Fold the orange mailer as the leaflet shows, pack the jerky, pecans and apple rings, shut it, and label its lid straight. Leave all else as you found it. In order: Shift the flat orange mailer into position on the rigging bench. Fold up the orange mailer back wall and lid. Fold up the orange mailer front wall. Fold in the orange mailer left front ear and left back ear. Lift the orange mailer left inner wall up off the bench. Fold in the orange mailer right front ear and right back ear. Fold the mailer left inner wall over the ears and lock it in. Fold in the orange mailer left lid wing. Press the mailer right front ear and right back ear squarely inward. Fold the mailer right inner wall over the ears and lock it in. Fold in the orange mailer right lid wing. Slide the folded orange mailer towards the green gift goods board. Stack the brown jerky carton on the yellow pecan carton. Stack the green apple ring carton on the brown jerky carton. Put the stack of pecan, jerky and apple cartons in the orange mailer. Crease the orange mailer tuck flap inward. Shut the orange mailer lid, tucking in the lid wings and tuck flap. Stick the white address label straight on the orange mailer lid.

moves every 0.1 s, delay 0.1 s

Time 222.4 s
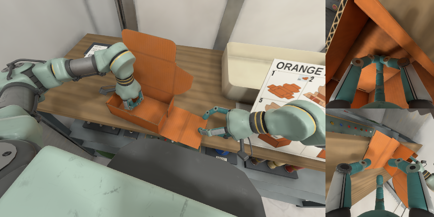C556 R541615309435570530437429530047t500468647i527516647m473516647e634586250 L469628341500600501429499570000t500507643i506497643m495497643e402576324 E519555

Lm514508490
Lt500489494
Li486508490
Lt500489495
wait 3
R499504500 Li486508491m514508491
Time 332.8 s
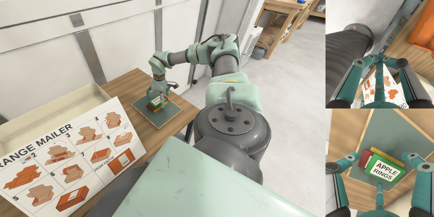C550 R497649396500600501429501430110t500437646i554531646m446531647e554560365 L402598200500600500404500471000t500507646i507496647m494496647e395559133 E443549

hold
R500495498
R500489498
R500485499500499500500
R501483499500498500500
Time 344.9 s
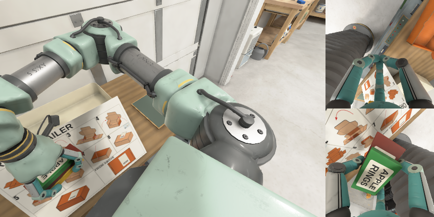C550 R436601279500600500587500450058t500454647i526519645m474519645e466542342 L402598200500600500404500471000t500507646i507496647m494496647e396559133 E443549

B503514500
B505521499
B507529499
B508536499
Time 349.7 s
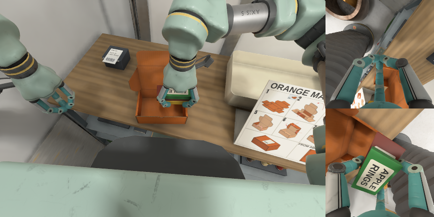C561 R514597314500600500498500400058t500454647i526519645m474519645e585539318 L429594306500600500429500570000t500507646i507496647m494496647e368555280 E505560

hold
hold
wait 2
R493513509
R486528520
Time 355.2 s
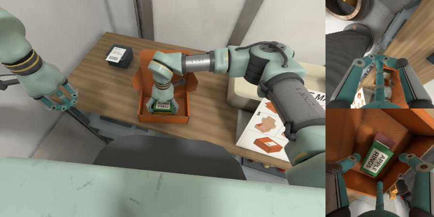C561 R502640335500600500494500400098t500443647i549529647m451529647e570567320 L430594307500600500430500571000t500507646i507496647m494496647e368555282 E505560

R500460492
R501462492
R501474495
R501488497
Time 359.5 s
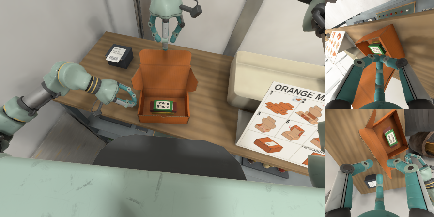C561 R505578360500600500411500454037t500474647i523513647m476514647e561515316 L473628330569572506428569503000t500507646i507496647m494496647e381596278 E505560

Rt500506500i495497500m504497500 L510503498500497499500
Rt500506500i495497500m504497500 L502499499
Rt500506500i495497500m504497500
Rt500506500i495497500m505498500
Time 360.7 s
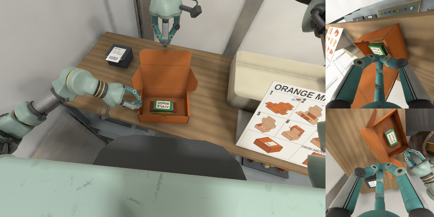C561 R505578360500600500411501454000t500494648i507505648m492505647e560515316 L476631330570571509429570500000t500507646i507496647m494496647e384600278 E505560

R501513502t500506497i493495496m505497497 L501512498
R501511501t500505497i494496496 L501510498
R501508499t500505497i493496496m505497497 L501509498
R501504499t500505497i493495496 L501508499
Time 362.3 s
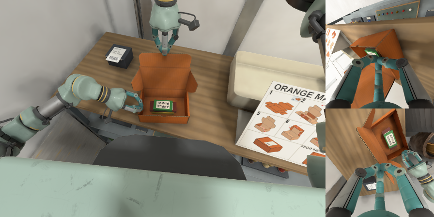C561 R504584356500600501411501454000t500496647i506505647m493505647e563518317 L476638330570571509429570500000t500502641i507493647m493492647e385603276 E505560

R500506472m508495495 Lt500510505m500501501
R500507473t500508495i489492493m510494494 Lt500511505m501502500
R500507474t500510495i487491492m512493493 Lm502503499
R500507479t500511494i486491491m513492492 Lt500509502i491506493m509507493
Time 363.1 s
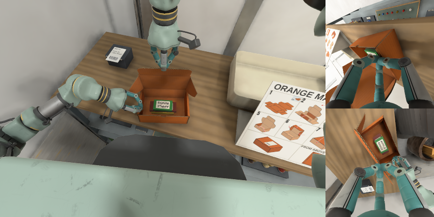C561 R504587341500600501411501454000t500495647i506505647m493504647e569517316 L476638330570571509429571500000t500503638i505496645m495496645e385603276 E505560

R501514499t500515491i481488486m517490488 Lt500485491i468519468
R501521496t500516491i480487486m518489487 Lt500485491
R501526495t500517490i478487485m519489487 Li467520468m532519469
R501528496t500515492i482489488m516491489 Lt500485491
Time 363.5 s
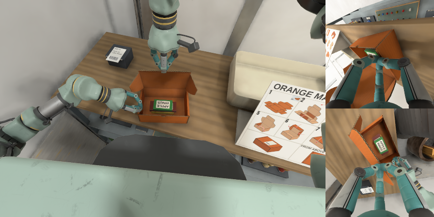C561 R504591341500600501412501453000t500495647i506504647m494504646e569519318 L476638331570571509429570500000t500502638i505496645m495496645e385603277 E505560

R501525496t500516492i481489487m516490489
R501523497t500517491i479488485m517489488 Lt500486491i468520468m531520470
R501522498i478486484m518488487 Lt500492495i474517477m525516478
R501521501t500518490i477485483m519487486 Lt500497498i481514484m518513485
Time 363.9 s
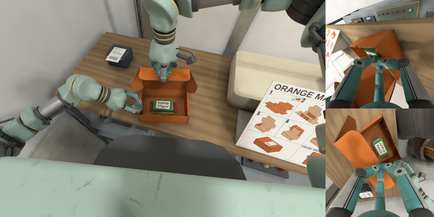C561 R504600340501600500411501454000t500497647i506505648m494505646e569524319 L476638330570571509429570500000t500502639i505495646m495495645e385603276 E505560

R501520504t500518489i477485482m520486485 Lt500503502i489509491m510508492
R501519508t500514490i480487485m517488487 Lt500509505i497504497m502504498
R501518510t500514491m517488488 Lt500509505i498504498m501503498
R501516512t500517488i476484481m521486483 Lt500499499i483512486m515511487
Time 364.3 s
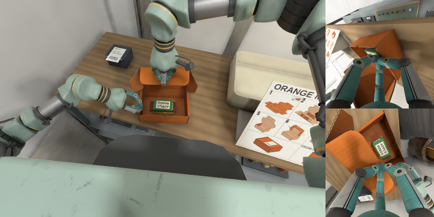C561 R504607342501600500411501454000t500496646i506505648m494505646e568529320 L476638330570571509429570500000t500503639i506495646m493495646e385603276 E505560

R502515512t500519488i475484480m523485482 Lt500489493i472518473m527518474
R502511509t500520487i474483478m524485481 Lt500486490i469520467m530519469
Ri473483477m524484480 Lt500490493i473517474m526516475
Lt500496497i480513483m519513484
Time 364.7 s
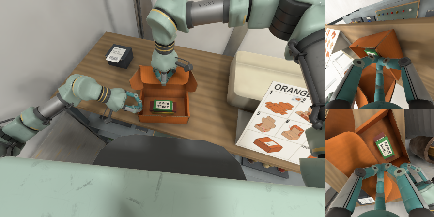C561 R504612346500600500411501454000t500496646i506505647m494505646e567533321 L476638330570571509429570500000t500503638i505496645m494497644e385603276 E505560

Rt500513491i480488485m517489487 Lt500501501i487509490m512509491
Rt500507495i489493492m509494494 Lt500507504i495505496m504504497
Rt500501498i495497497m502498498 Lt500511506i502501500m498501500
Ri495497497 Lt500510505i500502499m500502499
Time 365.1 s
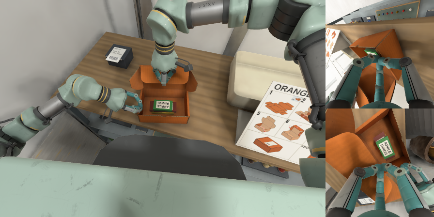C561 R504612346500600500411501454000t500496646i506505647m494505646e567534321 L476638330570571509429571500000t500504638i506496645m493496645e385603276 E505560

Ri495497497m503498498 Lt500500499i485510488m514510489
Rt500510495i486491491m512493493 Lt500490493i474516474m526516475
Rt500520487i473484477m525485480 Lt500487491i471518470m528517471
Rt500527481i466480468m531481471 Lt500488493i473516474m526516475
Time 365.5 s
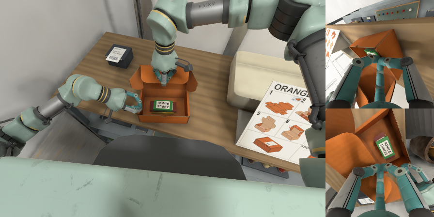C561 R504612346501600500411501454000t500495646i506505647m494505646e567534321 L476638330570571509429570500000t500504636i505497643m494498643e385603276 E505560

R500499499t500527480i466480467m531481470 Lt500486493i471517472m528516473
R500493495t500527480i466479466m532481469 Lt500485493m529517473
R500486490t500527480i465478465m532480469 Li470518472m530517473
R500479488t500528480m533479469 Lt500485492i469519471
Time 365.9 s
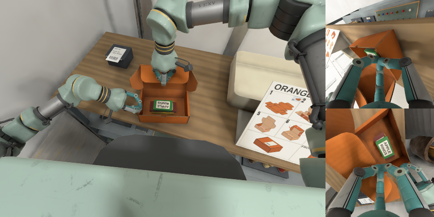C561 R504611345501600500411501454000t500497645i505505647m495505645e567533321 L476639330570571509429570500000t500503637i505496644m494497643e385603276 E505560

R501476489 Lm531518471
R501473492t500524483i469480471m529482474 Li468520469
R501472496t500518487i475484479m523486481 Lt500485491m532519470
R501470499t500514491i480487485m518488487
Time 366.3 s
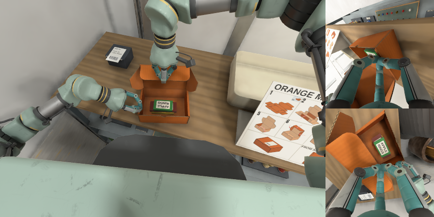C561 R504602342500600501411501454000t500497645i505505647m495505646e569528319 L476638330570571509429570500000t500502638i504496645m494497644e385603276 E505560

R501469501t500520486i473483476m525484479
R501468503t500524484i469481472m528483475 Lt500484491i467520467m533519469
R502468504t500527481i467479468m531481471
R501475503t500529479i465478465m533479468
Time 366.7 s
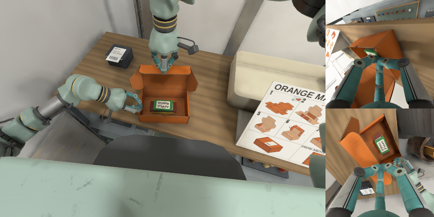C561 R504591342500600501411501454000t500496646i505505647m495505646e569521317 L476638330570571509429570500000t500502639i504496646m494496645e385603276 E505560

Rt500528479 Li467521467
hold
Rt500527480i466479466m532480469
R502499499t500521485i472483475m526484478
Rt500515490i478487483m519488485
Rt500508494i486491490m511493492
Rt500502498i494497497m503498498
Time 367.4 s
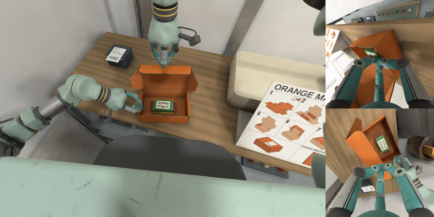C561 R504586343501600500411501454000t500496646i505505647m494505646e569517316 L476638330570571509429570500000t500501639i504495646m494496646e385603276 E505560

R502499499t500501499i496498498m501500499
Rt500501499
Ri496498497
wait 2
R523499495499502506500m503499499 L503494499
R545499491499505512500t500498500i500500499m499501500 L503487499t500491494i473518475m527516476
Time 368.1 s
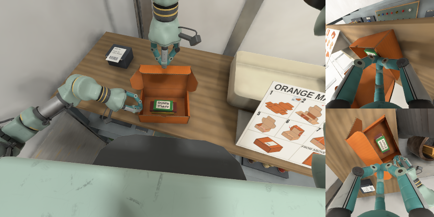C561 R504586343500600500411500454000t500494646i506506647m493506646e572517316 L476638330570571509429570500000t500501639i504495646m494496646e385603276 E505560

R562499488499507515500t500484501i511507501m489507501 L502481500500501500500t500509502i495505492m506504492
R564499486500506516500t500475501i521512501m480513501 L497478501501502500500t500526506i518491500m483491500
R562499486500506516500t500475500i522512500m480512501 L481477505502506500500i523487501m478487502
R559498487499506515500m486507500e572522461 L464476510503511500500t500523505m479487503
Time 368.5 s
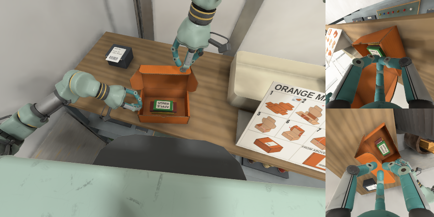C561 R525586339481598500410483461032t500475647i519513648m480514647e603525306 L475632330570571508429570501013t500517644i511493644m488494644e382599277 E505560

R556500489499506515500t500494500e563522458 L455476513503514500500t500511502i512493501
R551504493499504515500t500499500i502501500m498500500 L457476516504515499500
R542512500499502516500t500501500i500499500 L469478522505516498500
R531519509499499517500 L483480530506517496500
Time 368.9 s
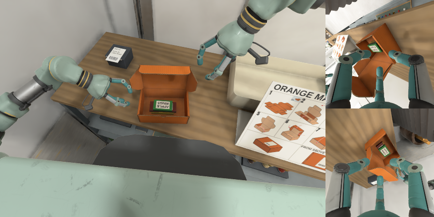C561 R543587336464593501412467466053t500465646i530518647m471518647e621531294 L462625335571571500430570515049t500533647i528484647m472484646e377591279 E505560

R517528519499496519500m500499500 L499483539507517495500
R506535527499494519500 L509484546507518493500
R498540530499493519500t500501501i499499500m501499500 L514485549508518493500
R495541532500492519500 L514486546507518493500
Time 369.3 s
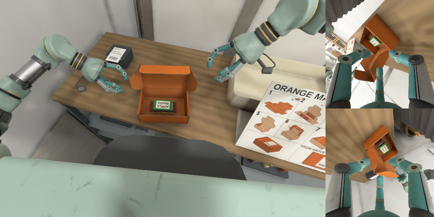C561 R550598344441581497426444463052t500466646i529517647m471517647e627549290 L459618351575565488443573537050t500533647i528483646m471483646e387586297 E505560

R494542531501492520500t500501500 L510490529505512495500
R494539529501492519500 L505494512
R496526518501495513500
hold
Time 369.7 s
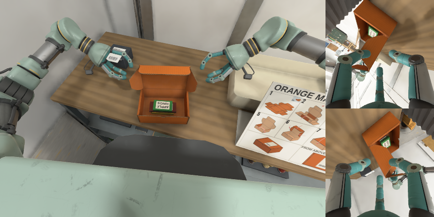C561 R548612354425566490443429458050t500467647i528517647m472517647e620561295 L462615360576562481453574548050t500533647i528483646m471483646e394583304 E505560

hold
hold
hold
hold
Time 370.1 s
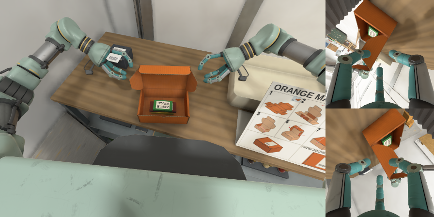C561 R547615356422562489448427456050t500467646i528517647m472517647e618565297 L462614360576562481453573549050t500533647i528483646m471483646e394584305 E505560

hold
R499499499 L500499499
R498499499 L500499499
hold
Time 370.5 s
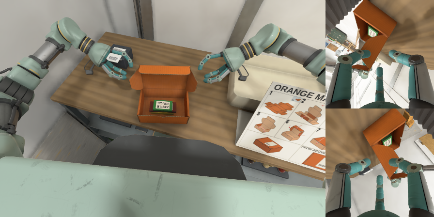C561 R547615356422562489448427456050t500467646i528517647m472517647e618565297 L462615360576562481452573548050t500533647i528483646m471483646e394583305 E505560

hold
hold
R493498500499499500500 L509499497
R486498500 L517499496499499500500
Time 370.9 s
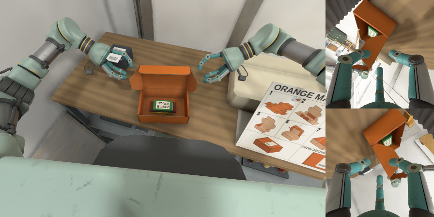C561 R547615357422562489448427456050t500467646i528517647m472517647e617565297 L462615361576562481452573548050t500533647i528483646m471483646e394583305 E505560

R481498500499499500500 L521499495
R482499499 L518498495
R484499497 L516498494
R486498496 L515499494
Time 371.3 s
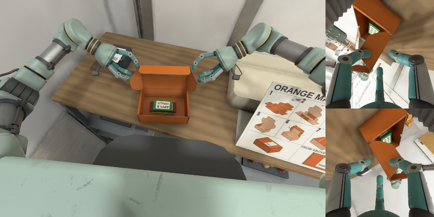C561 R540615357422562488448426457050t500467646i528517647m472517647e614565300 L470615359576562481452574547050t500533647i528483646m471483646e396586305 E505560

R487498496 L514499494
R488498496 L514498495
R488499497 L513498496
R488499497 L513498496
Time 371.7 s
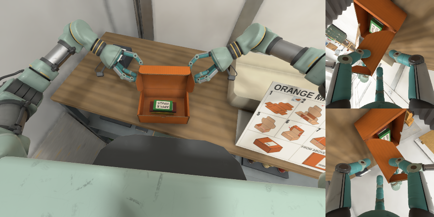C561 R536615356422562488448426457050t500467646i529516647m472517647e613566301 L475615358576562481452574547050t500533647i529484646m471483646e398587306 E505560

R488499497 L509499497
R489499497
Li500498501
Ri500501500
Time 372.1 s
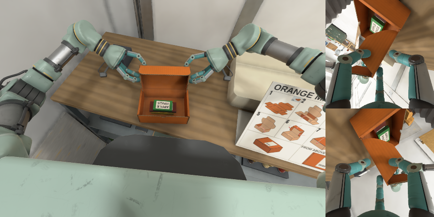C561 R531615356422562488448426457049t500467646i528516647m472517647e612566302 L477615357576562481452574547050t500533647i529484646m471483646e399588306 E505560

R499498498
hold
Ri500502500
R499499498 Li499498500
R498500496503500500500 L502499496503500500500
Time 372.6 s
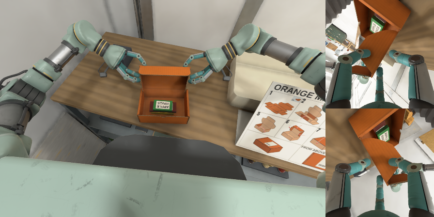C561 R531615355422562488448426457050t500467646i529516646m472517647e612566302 L477615357576562481452574547051t500533647i529484647m471483646e399588306 E505560

R497500492506500500500 L503500492506500500500
R497501488511500499500i500502500 L503501488510500500500
R498501485514500499500 L501502485513500499500i499498500
R499502483516500499500 L500501484516499499500i499499500
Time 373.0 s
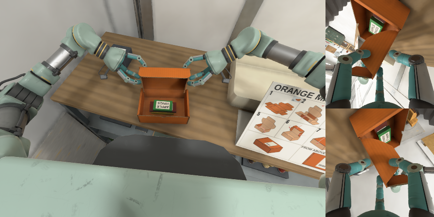C561 R530615353423563493448431450050t500467646i529516646m472517647e614567299 L478615355576563486452569554050t500533647i529483647m471483646e397589304 E505560

R499502483516500500500 L500502483516499499500
R499503484516500500500i500502501 L500502483516500499500e488513478
R499503484516500500500m500500499 L500503484516500499500
R499504484516500499500i500501501 L499504484516500499500m501500500
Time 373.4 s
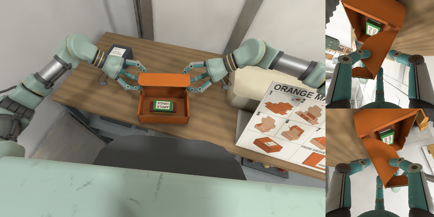C561 R530617348423564507448443436051t500467646i529517647m471516647e621568293 L478616350577564500453557567050t500533647i528483647m470484646e391593296 E505560

R499504484516500499500 L500505484516500499500
R499505485516500499500m502500500 L500505484516500499500m502500500
R500507485515500500500i499500500 L500506485516500500500
R499508485516500500500 L500507485516500500500i500501500
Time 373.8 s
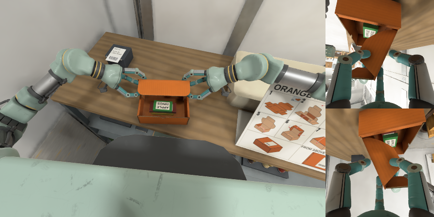C561 R530619343424562520447458426051t500467646i529518647m470516646e627569287 L478619345578561513453543577051t500533647i528483647m470484647e386597287 E505560

R500508485516500499500i499499500 L500509486516500499500m503499500
R500510486517500499500e507507487 L499510486517500499500
R500511486518500499500i498499499m503501499 L498511487518500499500m503499500
R500512486518500500500 L499512487519500499500
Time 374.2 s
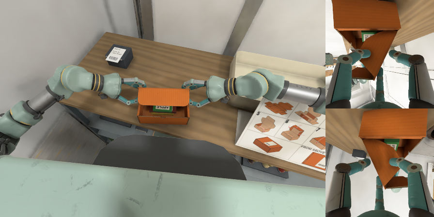C561 R530622339424557532447475419051t500467646i530517647m470517647e630571281 L477622340578557526453525585051t500533647i529484647m470483647e382600277 E505560

R500512487519500500500m504500499 L499513487519500499500m504500500
R500513488519500499500m504500500 L499513487519500499500
R501512489518500499500 L498513489517500499500m504501499
R501508492512501499500m504500500 L499509492512500500500
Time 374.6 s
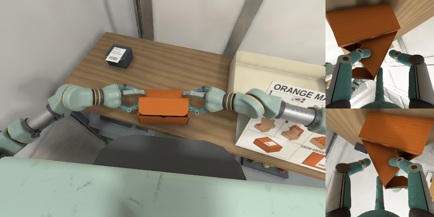C561 R530627335425548545447495415051t500467646i529516646m470517647e632581273 L477627336579548539454504589051t500533647i529484647m470482648e380604266 E505560

R501503496506500500500 Li499499500
Lm504501499
hold
Ri498500500m503499499 Li498498500m504501499
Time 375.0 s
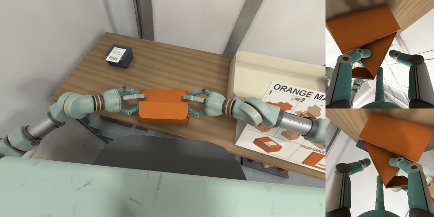C561 R530628334425545548447502415050t500467646i529516646m471517647e632587268 L476629335579545542454498589050t500533647i529484647m471483647e380605261 E505560

R500498499499500500500t500496500i502502500m499501499 L500498499499500500500
R502493501495500500500t500487500i511507500m491506499 L499495500495500500500
R505487503490500501500i513509500m488507499e504472517 L499491501491500500500i498499499m504501498
R508484506488500501500i513509500e505462521 L499489502488500500500
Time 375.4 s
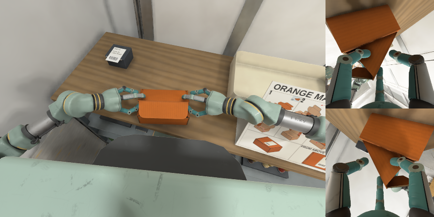C561 R531627334425546546447499415063t500459647i534519646m467520646e632585269 L476628336579547541454501589050t500533647i529483647m471483647e380605262 E505560

R509484507488500500500i509506499m495502500 L499489503488500500500
R508482507490499497500 L499490504489500500500
R507477506492497494500i499499500 L499491504491500501500m503500500
R505470504494494489500i496497501 L499494502494500501500
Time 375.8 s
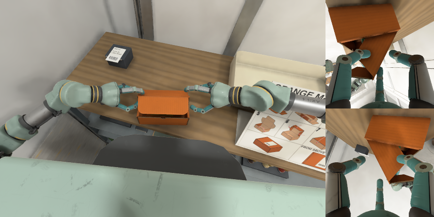C561 R534622336425554539447487416080t500454646i545527646m460524646e634572275 L476624337579552533454514587049t500533647i528483646m472484646e379602267 E505560

R503464501496492485500
R500462499497490482500i497498500e491455523 Lm502500500
R497465498498490481500e486455526 Li499500501
R489473498498490481500i499499500
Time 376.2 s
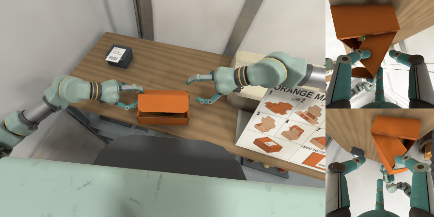C561 R535609337433569528454492411077t500454646i540524646m460524646e633556282 L475624337578554531453517587049t500533647i528483646m472484646e380601270 E505560

R482482498498490481500 Lm502500500
R476491498497490481500
R472496498497490481500
R470498497498490481500 Li500499500
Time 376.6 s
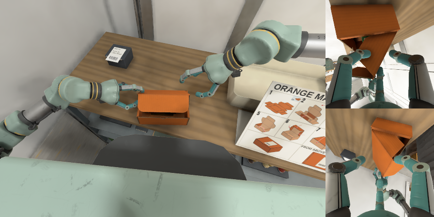C561 R529604337449584518465499406076t500454646i540523647m460524646e623542294 L476623337578554531453517587049t500533647i528483647m472484647e380601270 E505560

R469498496498490481500 Lm501500500
R469498496498490481500
R469499496498490481500
R469499496498490482500 Li501500500m501500499
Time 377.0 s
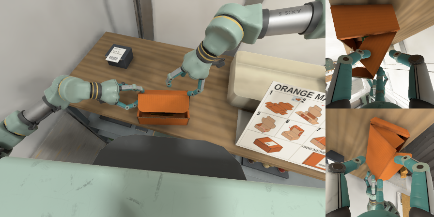C561 R518604335470595510478503402076t500454646i540523647m460524646e604532308 L476623337578554531453517587049t500533647i528483647m472484647e380601270 E505560

R469499496498491482500
R471500495498491483500
R474503493499492484500
R482508488500494489500
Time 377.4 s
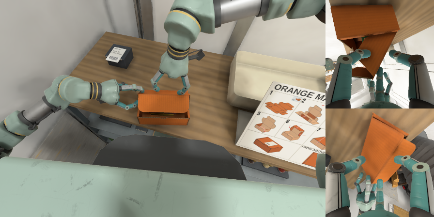C561 R507605334492600505491504400076t500454646i540523647m460524646e580524316 L476624337578554531453517587050t500533647i529484647m472484646e380601270 E505560

R490515483502496493500
R497520480503498497500e485506504 Lm501499500
R500522479504500499500e490508504
R501515485e495507503 L502498499i500499500
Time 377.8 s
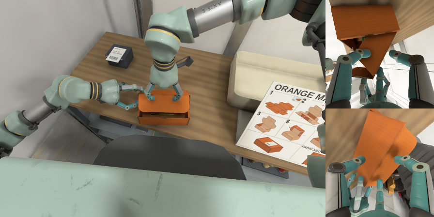C561 R504611328501600507496507400076t500454646i540523647m460524646e568523318 L476624337578554531453517587050t500533647i529484647m472484646e380601270 E505560

R500506492501500501500e498504501
hold
hold
hold
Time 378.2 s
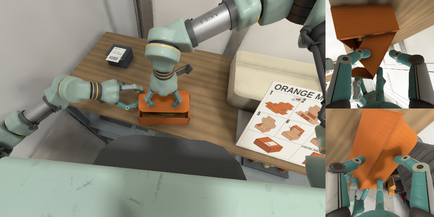C561 R503614326500600509496509400076t500454646i540523647m460524646e566524319 L476623337578554531454517587050t500533647i529483647m472483646e380601270 E505560

hold
hold
R502499498 L502498498
R503499498 Lm500500501
Li499499500
